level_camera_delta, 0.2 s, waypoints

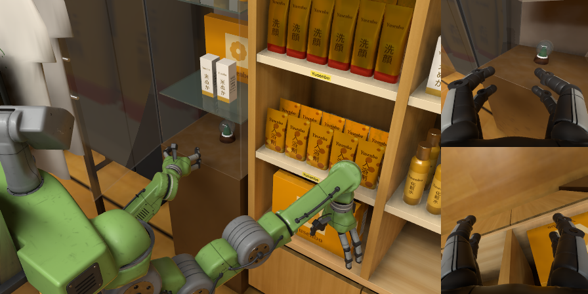R 292 1006 938, 0 100 0, -53 0 85, 126, tips 18 -74 147, 18 74 147, -18 74 147, -18 -74 147. L -157 959 1340, 18 21 96, 98 0 -18, 67, tips 18 41 147, 18 -41 147, -18 -41 147, -18 41 147. Camera 1638, -2 57 82, 100 3 0

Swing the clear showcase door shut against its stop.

R501500500500499500500 L427499430500484501499t500500500i500500500m500499500r500501500
